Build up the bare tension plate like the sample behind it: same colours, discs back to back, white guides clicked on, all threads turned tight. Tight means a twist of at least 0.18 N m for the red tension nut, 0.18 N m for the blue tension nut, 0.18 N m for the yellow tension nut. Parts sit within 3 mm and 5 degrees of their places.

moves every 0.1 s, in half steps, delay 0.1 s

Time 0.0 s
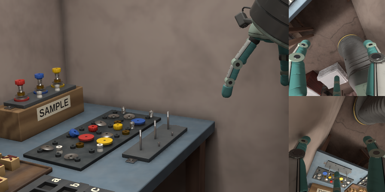C516 R589558540500600500448500414142t500418647i571541647m429541647e615491475 L559551439500600500551500586142t500582647i571459647m429459647e547508372

R502498499 L502498499
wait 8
R504496498t500501500i499500500m501500500
R504492498t500509500i492496500m508496500
R504488498t500512500i490494500m510494500
Rt500511500i491494500m509494500
R502492499t500507499i491495499m509495499
Rt500506500i491495500m509495500
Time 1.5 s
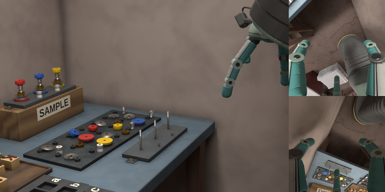C516 R589557540500600500448500414122t500431647i560534647m440534647e616491474 L559551439500600500551500586142t500582647i571459647m429459647e547508372

Rt500505500i491495500m509495500
Rt500506500i490494500m510494500
Rt500507500i490494500m510494500
Rt500508500i490494500m510494500
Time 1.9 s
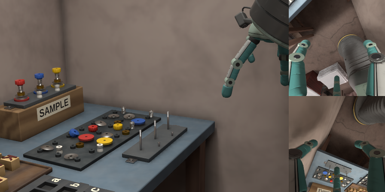C516 R589557540500600500448500414102t500437647i549529647m451529647e616491474 L559551439500600500551500586142t500582647i571459647m429459647e547508372

Rt500508500i490494497m510494497
R504496498t500508500i490494493m510494493
R505496497t500508500i490494489m510494489
Rt500509499i495497494m505497494
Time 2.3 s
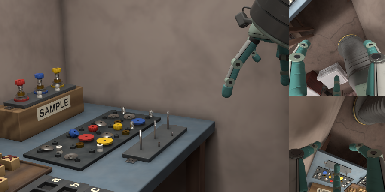C516 R589557540500600500448500414071t500449647i534520642m466520642e616491474 L559551439500600500551500586142t500582647i571459647m429459647e547508372

Rt500512493i496498494m504498494
Rt500512490
Rt500510492i499500500m501500500
Rt500508499i492496496m508496496
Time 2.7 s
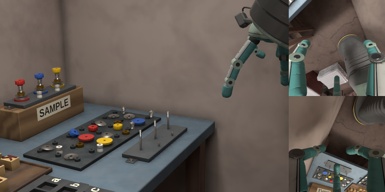C516 R589557540500600500448500414053t500464639i529517635m471517635e616491474 L559551439500600500551500586142t500582647i571459647m429459647e547508372

Rt500497503i500500499m500500499
Rt500499499i501500499m499500499
Rt500500496 B501499502
B502498508
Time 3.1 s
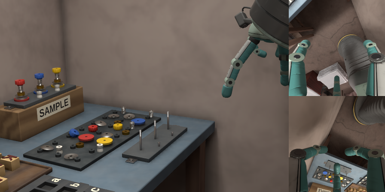C516 R589557540500600500448500414049t500465639i527516633m473516633e616491474 L559551439500600500551500586142t500582647i571459647m429459647e547508372

Rt500501497 B505495516
B508493525
B510490534
B512488542
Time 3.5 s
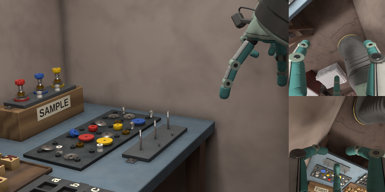C516 R580557538500600500453500412049t500467634i528516634m472516634e609491475 L556551436500600500546500589142t500582647i571459647m429459647e548508367

B515486549
B518484556
B520483562
B521481568
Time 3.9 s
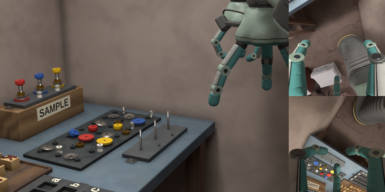C516 R561557533500600500465500406049t500467634i528516634m472516634e599491474 L550551429500600500534500594142t500582647i571459647m429459647e551508361

L502498499 B522480572
B524479576
B525479579
B526478581
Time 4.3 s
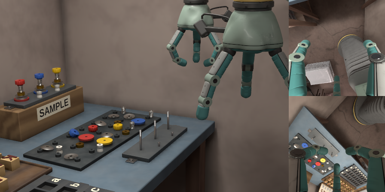C516 R526557518500600500489500401049t500467634i528516634m472516634e575491469 L542551414500600500510500599142t500582647i571459647m429459647e560508346

B526478582
B526477583
B526478582
B525478580
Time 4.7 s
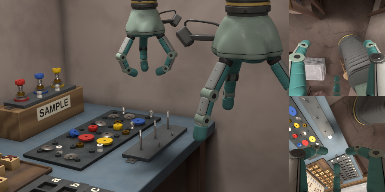C516 R499557497500600500511500401049t500467634i528516634m472516634e561491461 L537551399500600500489500599142t500582647i571459647m429459647e568508338

B524479577
B523480574
B522481569
B520482564
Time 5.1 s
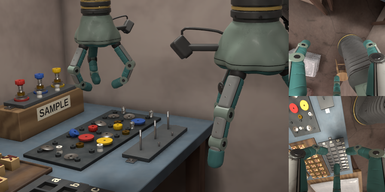C516 R477557469500600500534500406049t500467634i528516634m472516634e545491448 L536551382500600500466500594142t500582647i571459647m429459647e581508330

B518484558
B516486551
B513487544
B511489536
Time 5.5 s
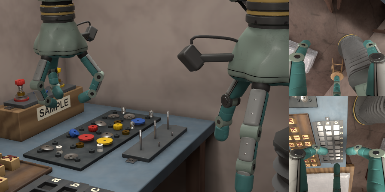C516 R464557444500600500550500413049t500467634i528516634m472516634e535491436 L538551369500600500450500586142t500582647i571459647m429459647e591508326

B508492528
B506495520
B503497511
hold
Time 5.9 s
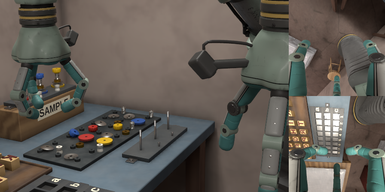C516 R460557431500600500558500418049t500467634i528516634m472516634e531490429 L540551363500600500442500581142t500582647i571459647m429459647e597508325

hold
hold
hold
hold
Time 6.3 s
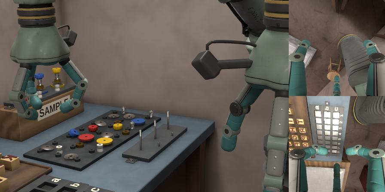C516 R460557430500600500558500419049t500467634i528516634m472516634e530491429 L540551363500600500442500581142t500582647i571459647m429459647e597508325

R501498502
R500498513500504500500
R494500544498514501500
R486504592497528499500
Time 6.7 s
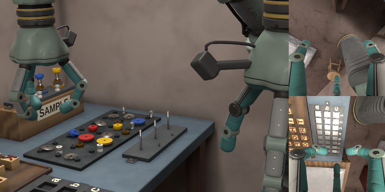C516 R459557430500600500558500418049t500467634i528516634m472516634e530491429 L540551363500600500442500581142t500582647i571459647m429459647e597508325

R483512650496546500500
R489520706495566498500
R506530756493584499500
R534538791495598498500
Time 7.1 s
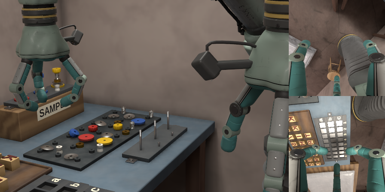C516 R457559455500600498534498406049t500467634i528516634m472516634e523489439 L540551363500600500442500581142t500582647i571459647m429459647e597508325

R570546807495608498500
R612552803499614498500
R647554784501618497500
R673552750503614496500
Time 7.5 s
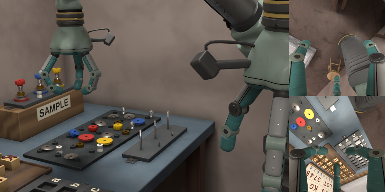C516 R467567502499600494476494403049t500467634i528516634m472516634e512488458 L540551363500600500442500581142t500582647i571459647m429459647e597508325

R685546707506608494500e455518606
R678540661509594495500e465518591
R658530617509578495500
R623522577507558496500
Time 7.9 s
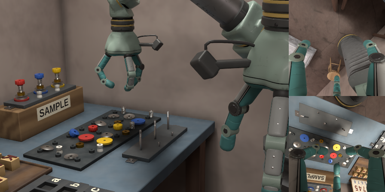C516 R492574533498600497431496428049t500467634i528516634m472516634e507489472 L540551363500600500442500581142t500582647i571459647m429459647e597508325

R581512545504538495500
R544504522
hold
hold
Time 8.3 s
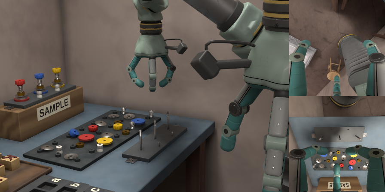C516 R507577543500600499414499449049t500467634i528516634m472516634e505491479 L540551363500600500441500581142t500582647i571459647m429459647e597508325

hold
hold
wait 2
R503498496
R503496496
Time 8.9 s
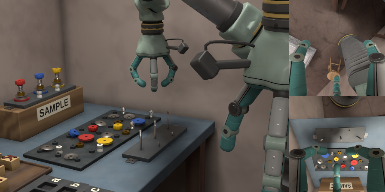C516 R508577544500600500414500450049t500467634i528516634m472516634e505491480 L540551363500600500442500581142t500582647i571459647m429459647e597508325

hold
hold
hold
R491502496501494502500
R477510492501486502500
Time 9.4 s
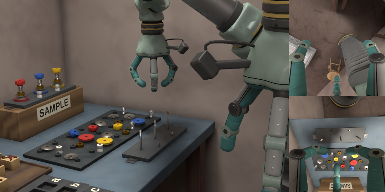C516 R508577543500600500414500450049t500467634i528516634m472516634e505491479 L540551363500600500442500581142t500582647i571459647m429459647e597508325

R457520483500476500500
R439528476500466500500
R428534471500460500500e487522480
R420536470501456502500
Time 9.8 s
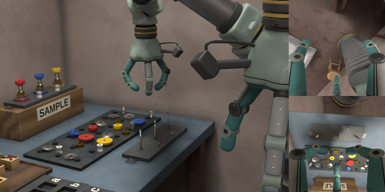C516 R501581541500600500421500438049t500467634i528516634m472516634e503494476 L540551363500600500442500581142t500582647i571459647m429459647e597508325

R420536470499454503500
R420536470499454503500
R420538470500454500500
R420540470501454502500
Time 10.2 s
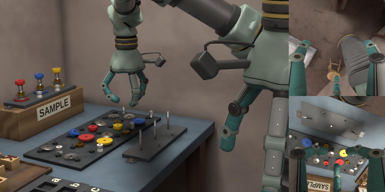C516 R489586537500600500437500423049t500467634i528516634m472516634e501497475 L540551363500600500442500581142t500582647i571459647m429459647e597508325

R428548473501454502500
R437554475499456503500
R459556483498464501500
R479550491498474501500e485526510
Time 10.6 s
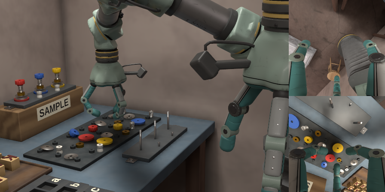C516 R477594532500600500458500409049t500467634i528516634m472516634e498502474 L540551363500600500442500581142t500582647i571459647m429459647e597508325

R494536497e490518507
R499520498501494502500e495510503
R502508499
hold
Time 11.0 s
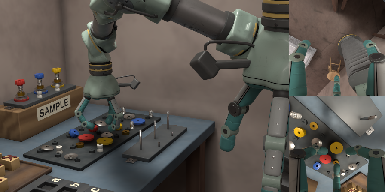C516 R474601531500600500469500405049t500467634i528516634m472516634e496506476 L540551363500600500442500581142t500582647i571459647m429459647e597508325

hold
hold
hold
R503506501
R504516503
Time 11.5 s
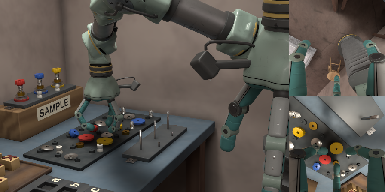C516 R474602531500600500469500405049t500467634i528516634m472516634e496506476 L540551363500600500442500581142t500582647i571459647m429459647e597508325

R505532502
R505542502
R504542500
R503532501
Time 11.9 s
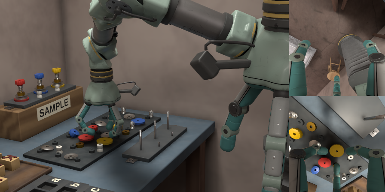C516 R474606531500600500469500405049t500467634i528516634m472516634e495508477 L540551363500600500442500581142t500582647i571459647m429459647e597508325

R502520499
hold
hold
hold
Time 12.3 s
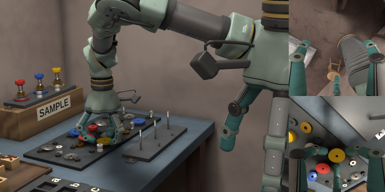C516 R474611531500600500469500405049t500467634i528516634m472516634e493512477 L540551363500600500442500581142t500582647i571459647m429459647e597508325

hold
Rt500505498i496498499m504498499
hold
hold
Rt500501500i495497500m505497500
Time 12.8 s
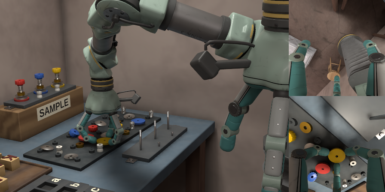C516 R474611531500600500469500405041t500472632i525514633m475514633e493512477 L540551363500600500442500581142t500582647i571459647m429459647e597508325

hold
Rt500503500i495497500m505497500
Rt500506500i500500499m500500499
Rt500501500i498499499m502499499
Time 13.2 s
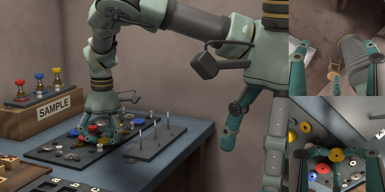C516 R474611531499600500469500405037t500472633i522513634m477513634e493512477 L540551363500600500442500581142t500582647i571459647m429459647e597508325

Rt500502498i495497497m506497497
Rt500502498i493496497m508496497
R504490500t500503498
R504478500t500504498i492496496m508496496
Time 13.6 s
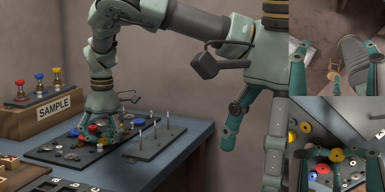C516 R474611531499600500469500405036t500473633i522512633m477513633e493512477 L540551363500600500442500581142t500582647i571459647m429459647e597508325

R504456500500504500500t500505498i491496496
R507428501500514500500t500506497i491495495m509495495
R517410507500526500500i490495495m510495495
R534404516500538500500t500507496i489494494m511495494
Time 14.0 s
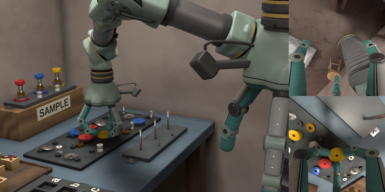C516 R475602532499600500463500407036t500473633i522512633m478513633e496507475 L540551363500600500442500581142t500582647i571459647m429459647e597508325

R555420530500546500500e521460500
R575446542500550500500e517468514
R590470549500552500500
R597486554500552500500
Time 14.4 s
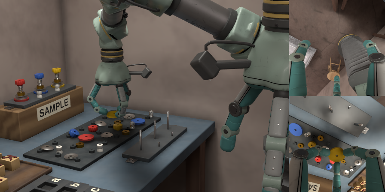C516 R483592536499600500443500418036t500473632i522513633m478513633e498502476 L540551363500600500442500581142t500582647i571459647m429459647e597508325

R600494555500552500500t500504498i492496496m508496496
R603496556500552500500
R603498556500552500500
R603498556500552500500e501500561
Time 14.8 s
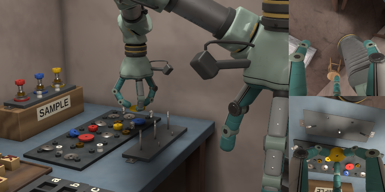C516 R498592545499600500422499437036t500473632i522513633m478513633e499500482 L540551363500600500442500581142t500582647i571459647m429459647e597508325

R602500554500550500500
R596504552500548500500
R579512541502538499500
R553522526501526497500
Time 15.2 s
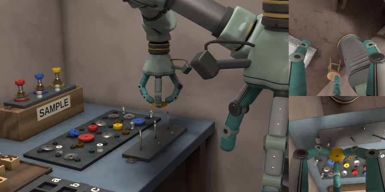C516 R515593555499600500407499463036t500473632i522512633m478513633e499501496 L540551363500600500442500581142t500582647i571459647m429459647e597508325

R528524514
R512520505
R505512502500502500500
hold
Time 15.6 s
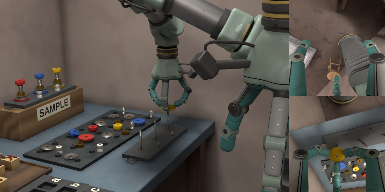C516 R518596556500600500405500469036t500473632i522512633m478513633e498504499 L540551363500600500442500581142t500582647i571459647m429459647e597508325

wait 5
R503498501
hold
R501498502
R501504502
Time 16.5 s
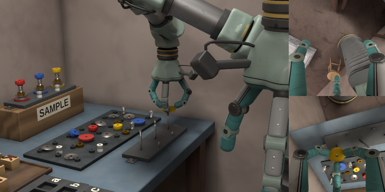C516 R519597557500600500405500469036t500473632i522512633m478513633e498504499 L540551363500600500442500581142t500582647i571459647m429459647e597508325

R503510501
R503524501
R504536500
R504550500e491528516
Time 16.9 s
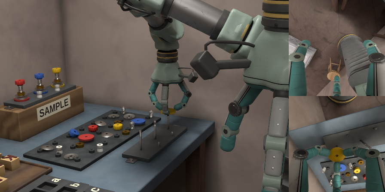C516 R518600557500600500405500469036t500473632i522512633m478513633e497506501 L540551363500600500442500581142t500582647i571459647m429459647e597508325

R504560498
R502558499i491497496
R502548499
R503530501
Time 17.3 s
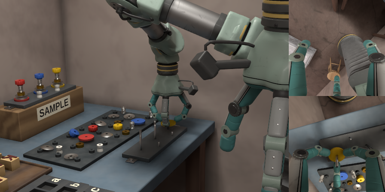C516 R518609557500600500405500469036t500473632i522513633m478513633e496510503 L540551363500600500442500581142t500582647i571459647m429459647e597508325

hold
hold
Rt500505497i490496495
Rm509495495
hold
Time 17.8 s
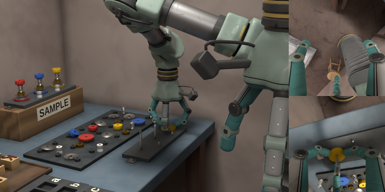C516 R518612557500600500405500469036t500473632i522513633m478513633e495512505 L540551363500600500442500581142t500582647i571459647m429459647e597508325

Rt500504498i492497496m507496496
Rt500501499i497499499m502499499
Rt500499500i501500500m499500500
Rt500498500i502501500m498501500
Rt500496500i504502500m496502500
Rt500494502i506504501m494504501
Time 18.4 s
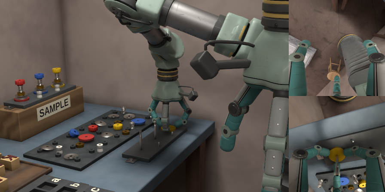C516 R518612557500600500405500469039t500472632i523513633m477513633e495513505 L540551363500600500442500581142t500582647i571459647m429459647e597508325

Rm495503501
Rt500498501
R502494499
R502484499
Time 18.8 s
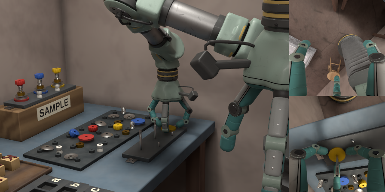C516 R518612557500600500405500469050t500467634i528517634m472517634e495513505 L540551363500600500442500581142t500582647i571459647m429459647e597508325

R502466499
R504436498
R501410502500498500500
R482402512500486500500
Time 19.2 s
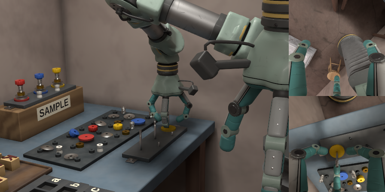C516 R518606557500600500405500469050t500467634i528517634m471517634e496510503 L540551363500600500442500581142t500582647i571459647m429459647e597508325

R460410526500472500500
R430440542500460500500e514472501
R410472556500456500500
R402502562500454500500
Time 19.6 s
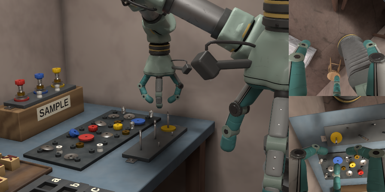C516 R511593561500600500411500455050t500467634i528517634m471517634e499503500 L540551363500600500442500581142t500582647i571459647m429459647e597508325

R406524558501456502500
R435538540501466502500
R466544521501476502500
R488534507
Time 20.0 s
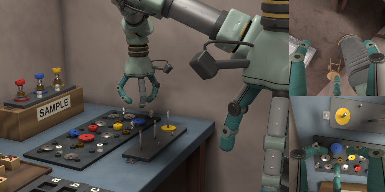C516 R497598570500600500423500436050t500467634i528517634m471517634e498507506 L540551363500600500442500581142t500582647i571459647m429459647e597508325

R498522501
hold
hold
hold
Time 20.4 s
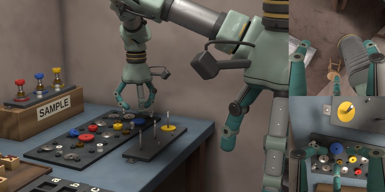C516 R496602570500600500425500433050t500467634i528517634m471517634e498509508 L540551363500600500442500581142t500582647i571459647m429459647e597508325

hold
hold
R503506501
R503516501
R503532501
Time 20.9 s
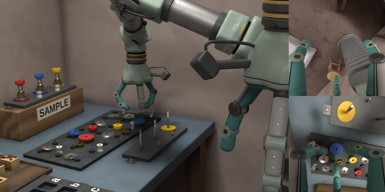C516 R496603570500600500425500433050t500467634i528517634m471517634e497510509 L540551363500600500442500581142t500582647i571459647m429459647e597508325

R503542501
R503542501
R503534501
R503520501
